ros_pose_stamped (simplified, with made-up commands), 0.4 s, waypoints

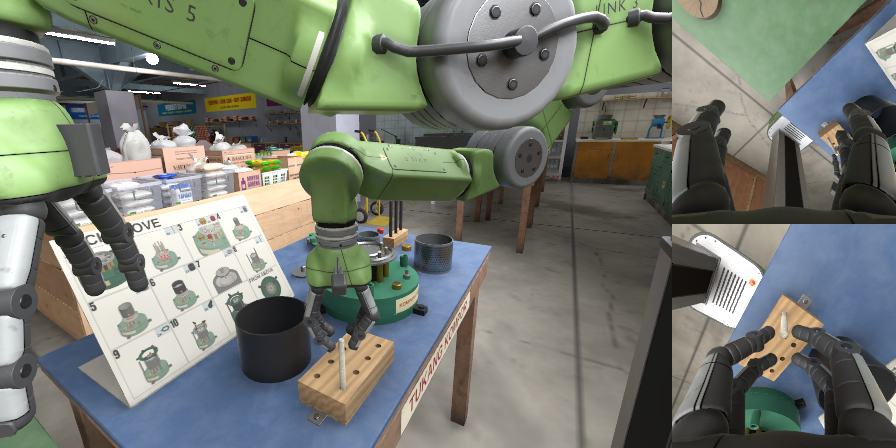R 342 170 882, 0 0 -100, 84 55 0, 18, tips 18 -17 147, 18 17 147, -18 16 146, -18 -17 146. L 383 471 1059, 0 0 -100, 64 -77 0, 126, tips 18 74 147, 18 -74 147, -18 -74 147, -18 74 147. Base. Camera 111 544 1186, 51 -82 -28, -85 -52 -4
right_pose: {position: {x: 0.3422, y: 0.1698, z: 0.8823}, orientation: {x: -0.474, y: -0.880, z: 0.002, w: 0.002}}
right_gripper: {position: 0.0178}
right_thumb: {thumb_x: 0.0180, thumb_y: -0.0171, thumb_z: 0.1469}
right_index: {index_x: 0.0184, index_y: 0.0167, index_z: 0.1467}
right_middle: {middle_x: -0.0184, middle_y: 0.0165, middle_z: 0.1463}
right_ring: {ring_x: -0.0184, ring_y: -0.0166, ring_z: 0.1463}
left_pose: {position: {x: 0.3833, y: 0.4714, z: 1.0594}, orientation: {x: 0.940, y: 0.340, z: 0.001, w: 0.001}}
left_gripper: {position: 0.1261}
left_thumb: {thumb_x: 0.0184, thumb_y: 0.0740, thumb_z: 0.1466}
left_index: {index_x: 0.0184, index_y: -0.0741, index_z: 0.1465}
left_middle: {middle_x: -0.0184, middle_y: -0.0741, middle_z: 0.1465}
left_ring: {ring_x: -0.0184, ring_y: 0.0741, ring_z: 0.1465}
base: {forward: 0.0000, left: 0.0000, turn_left: 0.000}

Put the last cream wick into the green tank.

right_pose: {position: {x: 0.3424, y: 0.1698, z: 0.8823}, orientation: {x: -0.475, y: -0.880, z: 0.000, w: 0.002}}
right_gripper: {position: 0.0068}
right_thumb: {thumb_x: 0.0180, thumb_y: -0.0107, thumb_z: 0.1469}
right_index: {index_x: 0.0184, index_y: 0.0114, index_z: 0.1468}
right_middle: {middle_x: -0.0184, middle_y: 0.0124, middle_z: 0.1463}
right_ring: {ring_x: -0.0184, ring_y: -0.0124, ring_z: 0.1463}
left_pose: {position: {x: 0.3831, y: 0.4718, z: 1.0593}, orientation: {x: 0.940, y: 0.341, z: 0.001, w: 0.001}}
base: {forward: 0.0001, left: 0.0001, turn_left: 0.000}
